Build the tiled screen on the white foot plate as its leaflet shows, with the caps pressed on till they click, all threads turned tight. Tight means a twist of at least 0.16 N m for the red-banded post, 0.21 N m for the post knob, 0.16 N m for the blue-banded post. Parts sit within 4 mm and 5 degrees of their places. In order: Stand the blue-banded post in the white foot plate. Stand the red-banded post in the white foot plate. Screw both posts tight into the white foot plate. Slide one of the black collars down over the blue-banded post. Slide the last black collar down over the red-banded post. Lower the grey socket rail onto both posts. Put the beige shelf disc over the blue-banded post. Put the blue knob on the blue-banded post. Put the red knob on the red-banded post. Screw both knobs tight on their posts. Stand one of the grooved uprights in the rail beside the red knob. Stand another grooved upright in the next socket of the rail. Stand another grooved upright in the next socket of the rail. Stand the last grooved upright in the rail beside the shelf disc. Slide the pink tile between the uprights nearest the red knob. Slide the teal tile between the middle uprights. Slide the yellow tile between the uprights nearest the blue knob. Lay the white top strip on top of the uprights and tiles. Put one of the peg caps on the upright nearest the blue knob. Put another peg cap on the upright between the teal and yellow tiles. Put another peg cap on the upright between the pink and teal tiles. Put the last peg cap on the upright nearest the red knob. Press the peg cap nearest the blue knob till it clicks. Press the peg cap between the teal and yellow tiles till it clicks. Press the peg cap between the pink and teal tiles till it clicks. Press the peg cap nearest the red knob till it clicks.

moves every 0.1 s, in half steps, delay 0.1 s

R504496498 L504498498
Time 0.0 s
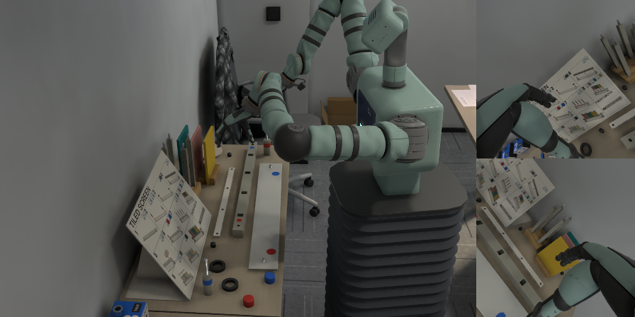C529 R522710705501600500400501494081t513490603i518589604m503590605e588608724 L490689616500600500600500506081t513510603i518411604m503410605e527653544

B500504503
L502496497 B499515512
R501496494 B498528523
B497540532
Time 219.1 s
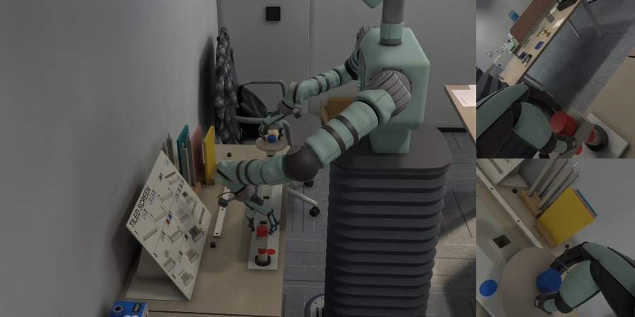C529 R522745728500600501400501491043t513511604i518567605m504567605e606691771 L508748586500600499401500517042t513488604i518433605m504433606e534673551

R502494501497404501500 L504498498502406501500
R501494506498406499500e440436517 L503498499502406501500
R499494506498404499500 L503498499502404501500
R500494500497400501500 L503498499502402501500
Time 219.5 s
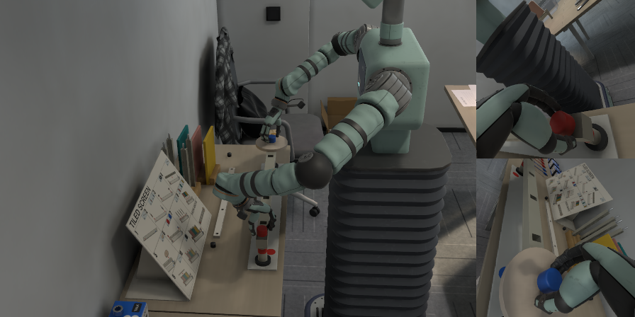C529 R523745728501600502433502426043t513511604i518567605m504567605e594671779 L507748586500600500417500445042t513488604i518433605m504433606e541672541

R502494497496398500500 L504498500502400501500
R502496497498396499500 L504498500502400501500
R502496497500396500500 L503498499502400501500
R501496498500402500500 L503498499502404501500
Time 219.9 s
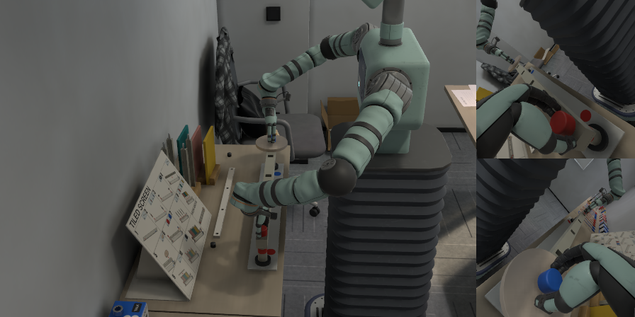C529 R523745728500600500504500400043t513511604i518567605m504567605e582675775 L508748586500600499479499402042t513488604i518433605m504433606e554670530

R500496500501416498500 L503498499499418502500e525464475
R500496500501426498500 L504498500499428502500
R501496498501430498500 L505496503502434501500e516488489
R503498499501430498500 L505496508503434499500e548536487
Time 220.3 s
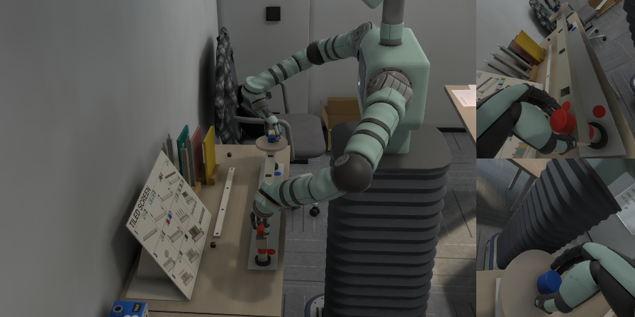C529 R523745728500600500565500424043t513511604i518567605m504567605e569676768 L507749585500600499544499410042t513488604i518433605m504433606e560663524

R502498501502430501500 L504496505502432501500e567572494
R503496499502424501500 L503498499499424502500
R503496499502412501500 L501498498499410502500
R500498500500412500500 L498496496498408503500
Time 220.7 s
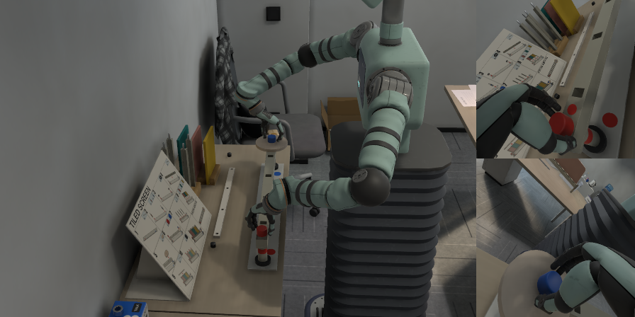C529 R523745728500600500595500470043t513511604i518567605m504567605e560676762 L508748587501600501583499445042t513488604i518433605m504433606e572675523

R500498500501428498500 L498496496498424503500
R502498501503454499500 L500498500499450502500
R500498500500480500500 L502498501
L503498499497494501500
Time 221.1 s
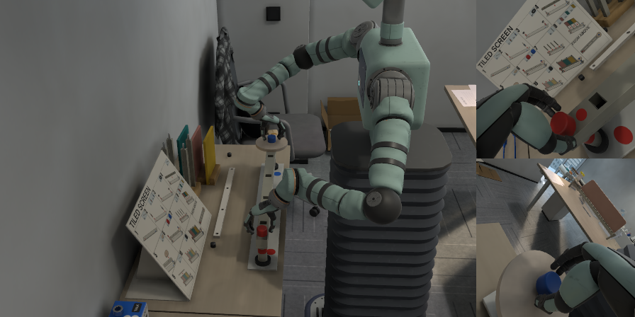C529 R523745728500600500598500521043t513511604i518567605m504567605e556676757 L507748586500600501600500494042t513488604i518433605m504433606e580692530

hold
hold
Rt500505500i500495500m500495500 Lt500495500i499505500m500506499
hold
